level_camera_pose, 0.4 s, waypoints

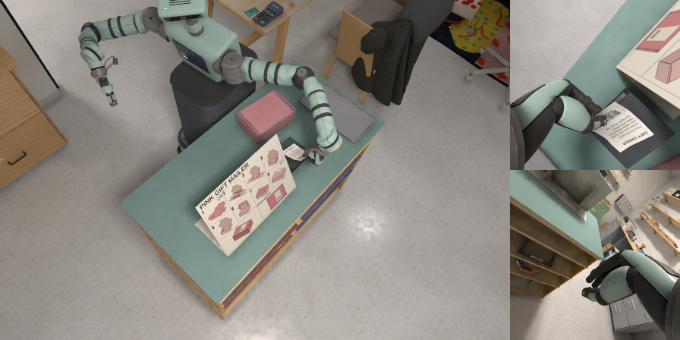R -542 1271 969, 6 99 -16, 39 -17 -91, 9, tips 13 29 104, 18 50 105, 4 50 105. L 278 1298 736, -53 68 50, -50 -73 46, 0, tips 12 -32 104, 18 -39 104, 3 -43 104. Base. Camera 2239, 5 89 46, 100 -5 0
R364818492506599484539483409009t500500500i500500500m500500500 L569825434447568550450427546000t500500500i500500500m500500500 B500500500

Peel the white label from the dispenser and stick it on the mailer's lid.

R364818492506599484538483409009m500499500 L568808435458582539440442555000t502486494i500503498m500501499
